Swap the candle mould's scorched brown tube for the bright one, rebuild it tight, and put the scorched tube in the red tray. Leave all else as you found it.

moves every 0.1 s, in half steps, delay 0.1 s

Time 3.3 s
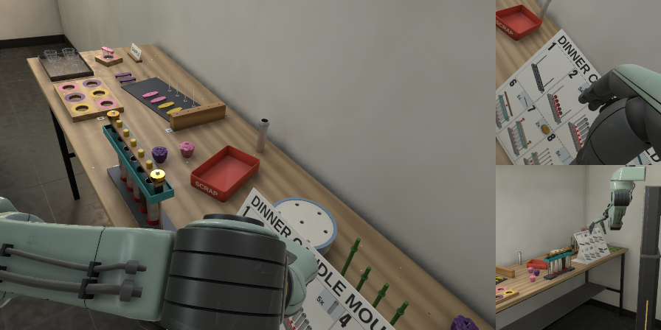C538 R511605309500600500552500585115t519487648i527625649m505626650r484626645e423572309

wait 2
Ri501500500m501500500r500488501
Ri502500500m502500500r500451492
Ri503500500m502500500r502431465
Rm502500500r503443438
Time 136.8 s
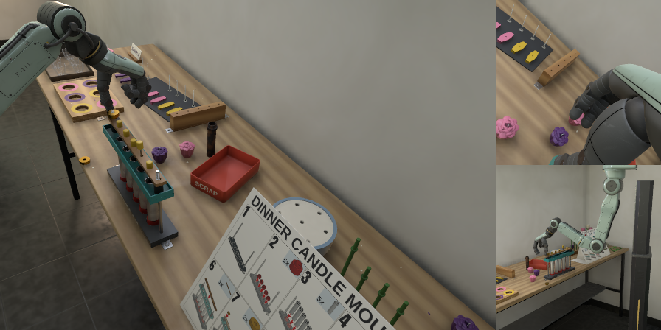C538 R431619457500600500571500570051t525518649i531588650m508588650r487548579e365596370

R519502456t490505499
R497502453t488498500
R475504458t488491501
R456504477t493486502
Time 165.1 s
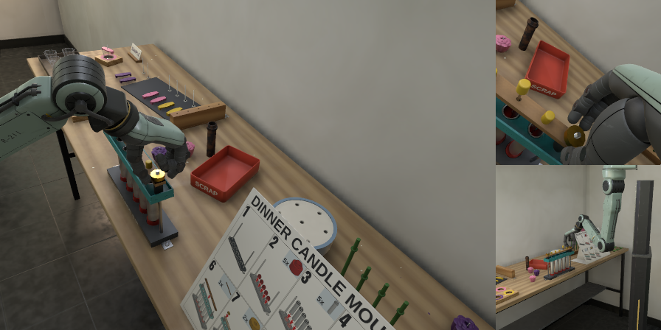C538 R464620390500600499574500568033t519530649i531581650m509583650r487548579e367598354

R499500498500422500500
R500500500500426500500i500501500
R500500500501456502500
hold
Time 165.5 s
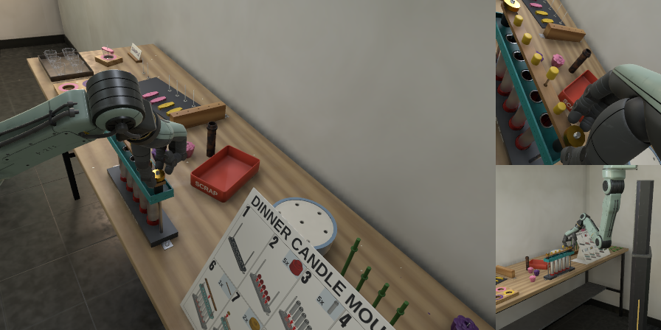C538 R464620390501600500528500596033t519530649i531582650m508582650r487548579e379595353

hold
Rt500502500i500498499m500497499
Rt500505500m500494499
R500500500i500498500
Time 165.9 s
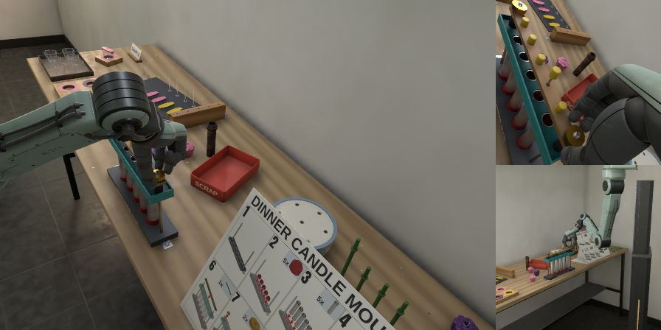C538 R464620390500600500527500596032t519531649i531584650m508580650r487548579e381594353

Rt501500500i500499500m500496500
Rt500499500m500496501
Rm500496501
Rt500505499i500496499m500499499
Rt501513497i499493498m500496497r500501497
Rt502520495i499490498m500493496r500500496
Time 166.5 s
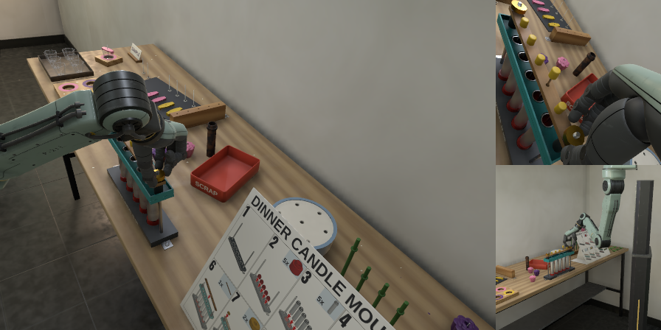C538 R464620390500600500527500596028t519532649i531583650m508574650r487548579e382594353

Rt502523493i499488497m500491496
R498500501500506500500t502524493i499486497m500490496r500500497
R496500501500538500500t502526491i499485496m499489495r500500497
R497498503498568501500r500500497
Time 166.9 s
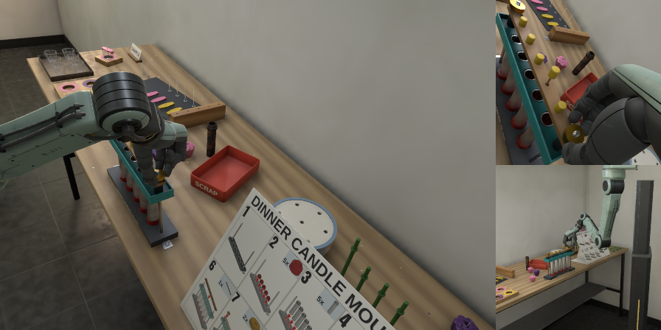C538 R465620390500600500529500596023t520535648i530582650m508573649r487548575e381594353

R497498503498576501500t502526491m499488495r500501497
R497498505499574498500m500487495r500501497
R499498504499572498500
R499498504499570498500i499492498r500501497
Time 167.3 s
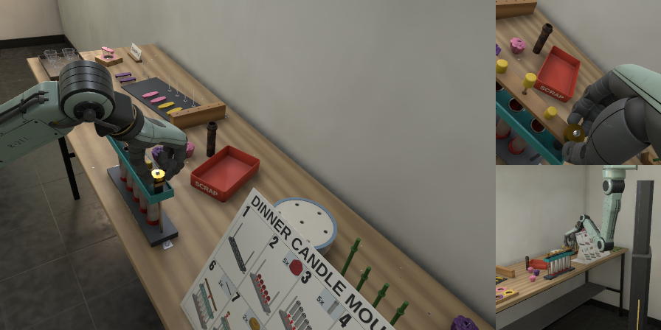C538 R464620390499600500574501567019t520536648i530576649m507573649r487549571e368597353

R499498504501568497500
R499498504499566498500
R501498502500558500500m499484493r500502499
R503498501500534500500
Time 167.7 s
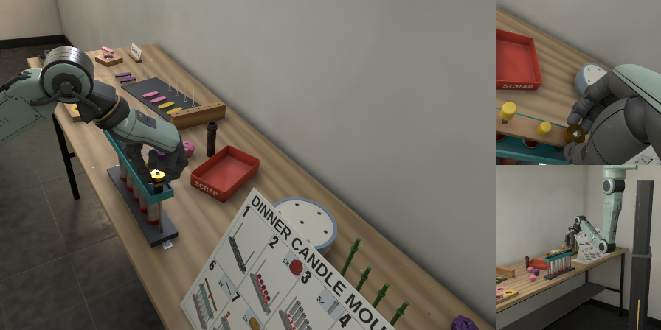C538 R464620390500600500598500522020t516536648i530576649m509576651r487550568e361598354

R503498501500512500500t507526491i499494498m498481491
hold
Rt508526491
hold
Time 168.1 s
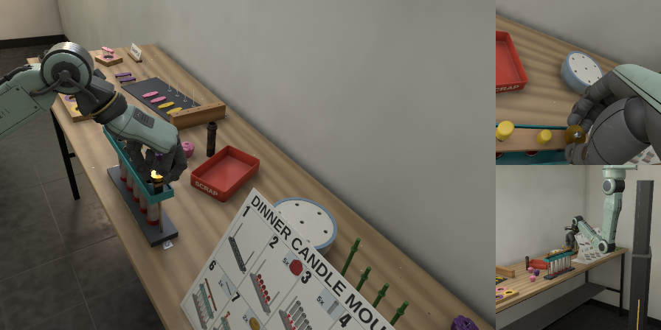C538 R464620390501600500600499507021t516536648i530575649m509577651r487552567e361598355

R502498499498510501500
R502498499499536503500t509526491
R500498500501550502500t505518495i500496499m498487495
R500498500500530500500t501504499i500499500m499496499
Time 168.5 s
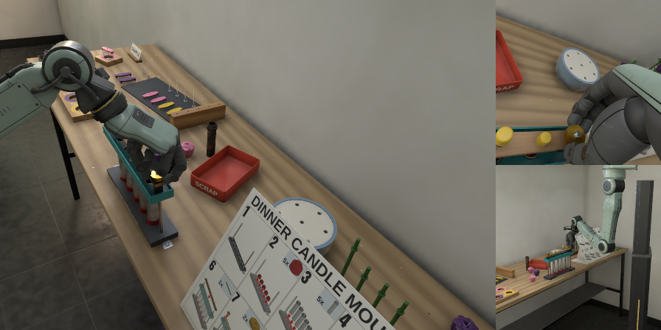C538 R464620390500600500600500495021t517536648i530575649m509577651r487552567e362598356

Rt497499500i500499500m501503501
Ri499500500m501503501
Rt498500499i500501499m501503500
Rt500500499i500501500m500503500
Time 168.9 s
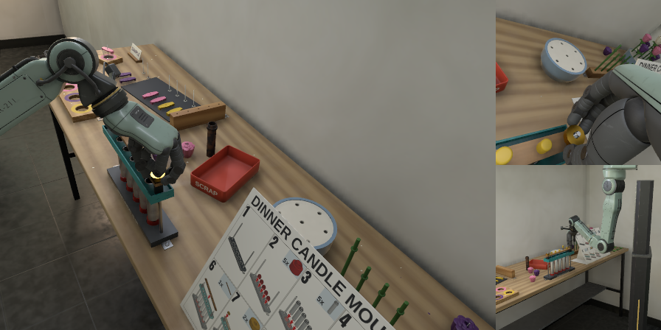C538 R464620390501600500598500482024t517534648i530576649m509577651r487552567e363598357

Rt500497500i500504500m500504500
R500500500500498500500t500496500m500504500
R500500500500490500500i500502500r500500501
R500502500500464500500t502499500m500502499r500498505
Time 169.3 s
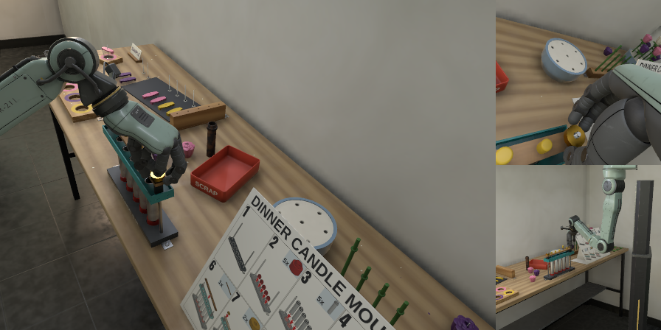C538 R464620390500600500599500483030t516531648i530580649m509581651r487552567e363598357

R500500500500442500500i500500501m499500499r500499506
R499500498500434500500t502501501i500501501r500499506
R499500498500432500500t502500501r500499506
R500500500500432500500r500498505
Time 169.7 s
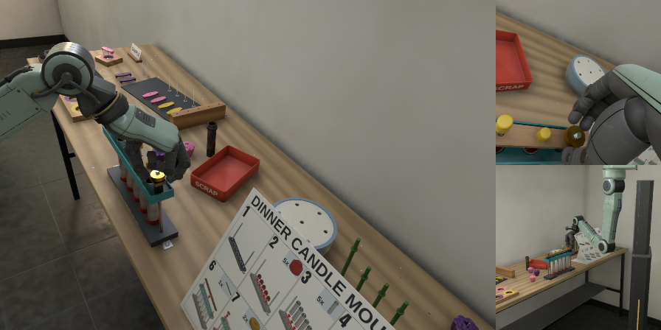C538 R464620390500600500598500521032t518530648i530581650m508582650r487551574e362598354

R500500500501432502500t501500500r500498504
R500500500501430502500
R502500499502428499500
R502500499502424499500
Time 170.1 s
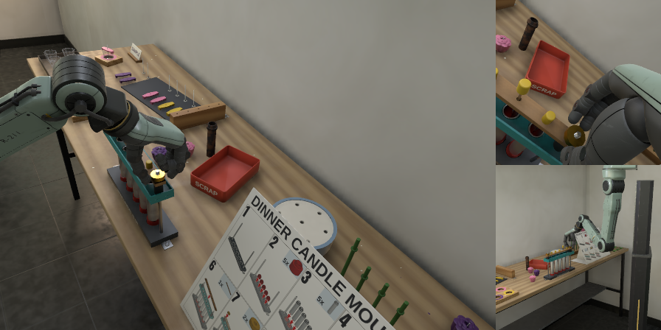C538 R464620390500600499574501568032t519530649i530581650m508582650r487548579e368597353

R499500498501422502500
R500500500501440502500
R500500500501474502500
Ri501500500
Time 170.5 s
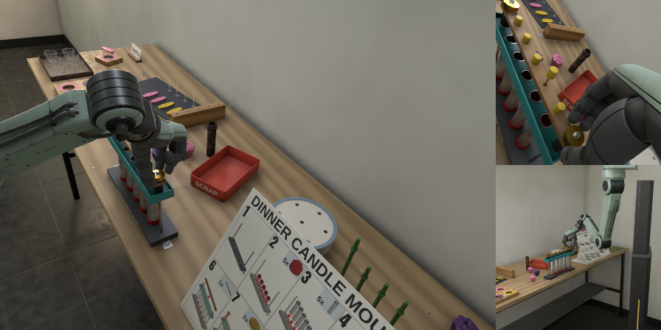C538 R464620390501600500529499596033t519530649i530582650m508582650r487548579e380594353

Rm500499500
Rt500504500m500496500
Rt500505500m500495500
Rt500505500m500495500
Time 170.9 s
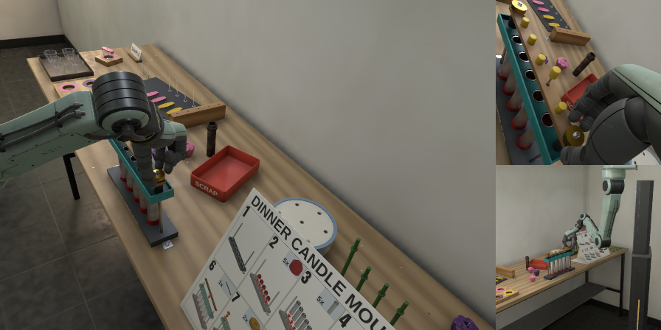C538 R464620390500600500527499596032t519531649i531584650m508581650r487548579e381594353

R498500501t500499500m500495500
Rm500495500
Rm500494500
Rt501509498i499495499m500497498
